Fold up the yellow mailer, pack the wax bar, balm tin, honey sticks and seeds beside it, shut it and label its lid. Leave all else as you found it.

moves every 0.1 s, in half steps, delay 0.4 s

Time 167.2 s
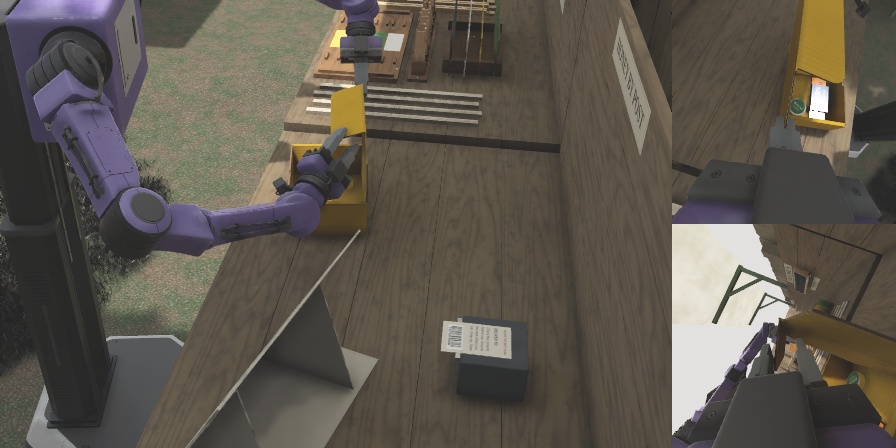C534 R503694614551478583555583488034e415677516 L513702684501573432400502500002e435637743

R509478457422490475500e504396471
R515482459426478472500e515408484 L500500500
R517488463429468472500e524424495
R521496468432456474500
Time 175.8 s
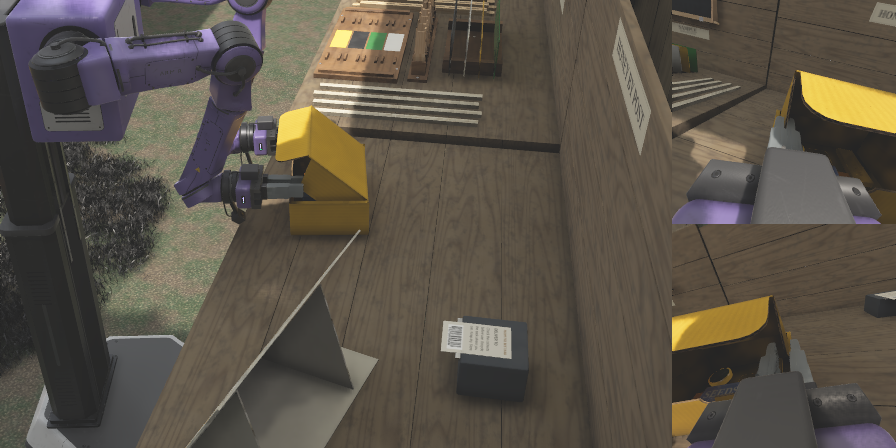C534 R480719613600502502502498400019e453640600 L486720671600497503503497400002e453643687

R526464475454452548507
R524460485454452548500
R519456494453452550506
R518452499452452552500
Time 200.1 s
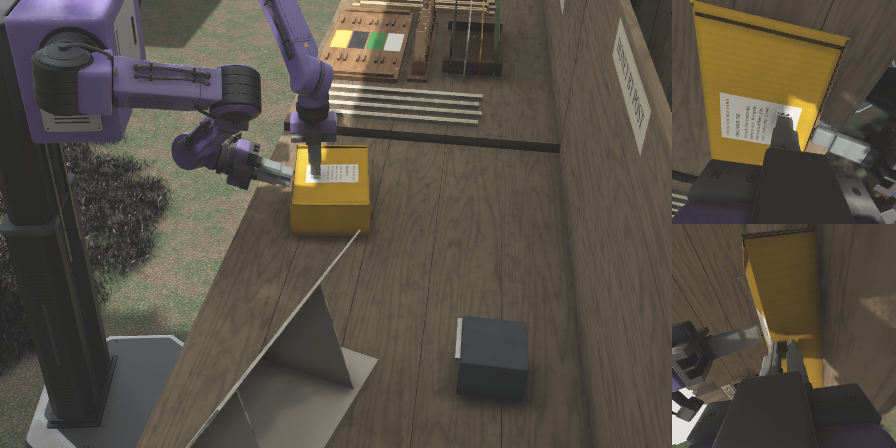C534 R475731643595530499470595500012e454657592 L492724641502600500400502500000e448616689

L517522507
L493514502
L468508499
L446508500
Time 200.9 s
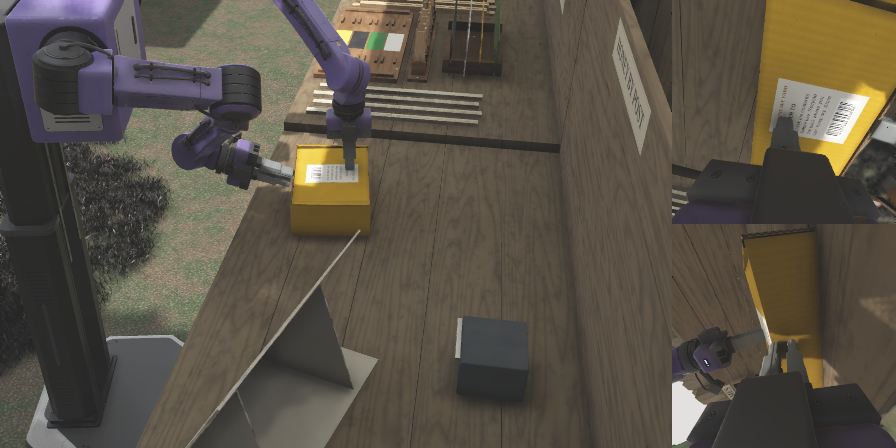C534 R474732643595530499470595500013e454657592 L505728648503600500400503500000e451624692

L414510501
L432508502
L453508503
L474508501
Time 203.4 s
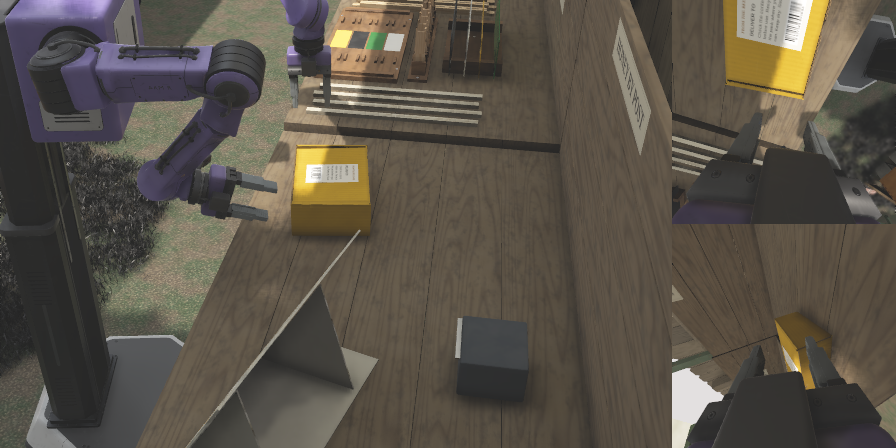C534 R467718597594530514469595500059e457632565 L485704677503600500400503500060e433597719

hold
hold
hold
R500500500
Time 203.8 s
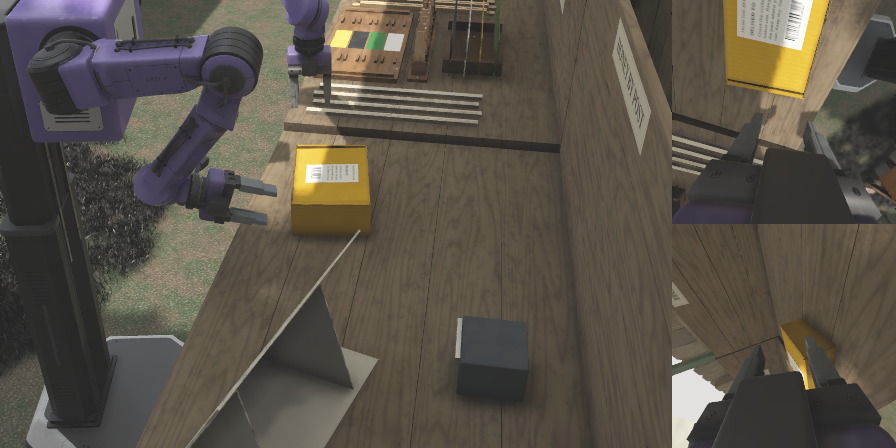C534 R468717592594530515469595500059e457629564 L485704677503600500400503500060e433597719

hold
hold
hold
hold
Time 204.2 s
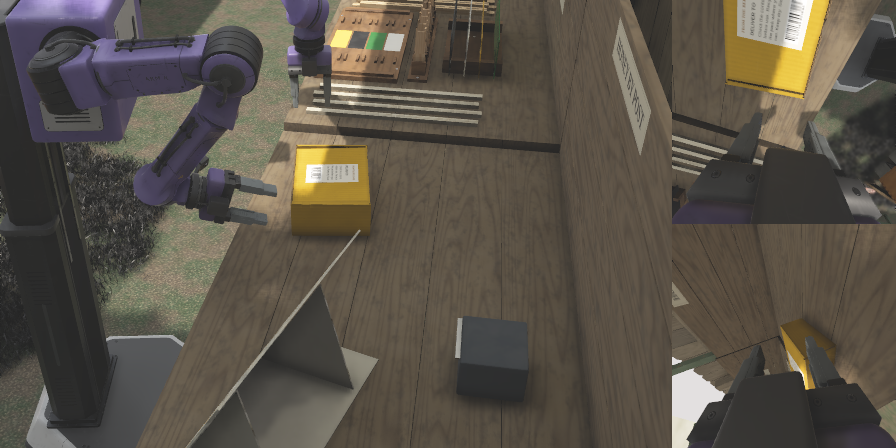C534 R467717592594531515469595500059e457629564 L485704677503600500400503500060e433597719

hold
hold
hold
hold
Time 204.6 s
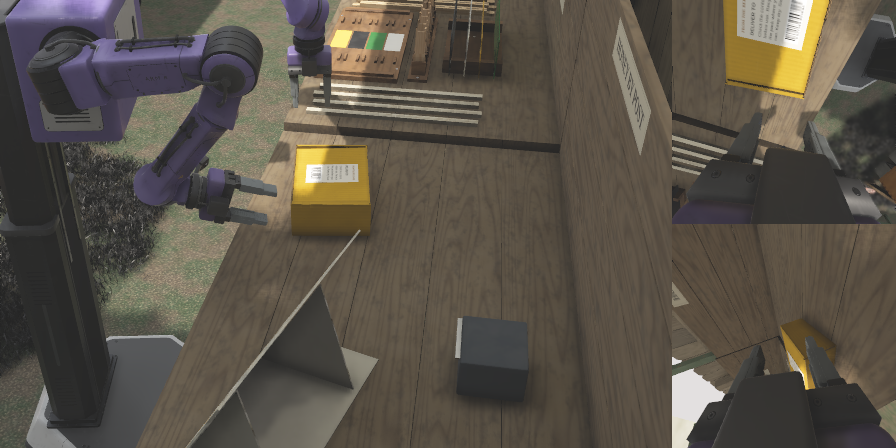C534 R468717592594531515469595500059e457629564 L485704677503600500400503500060e433597719

done
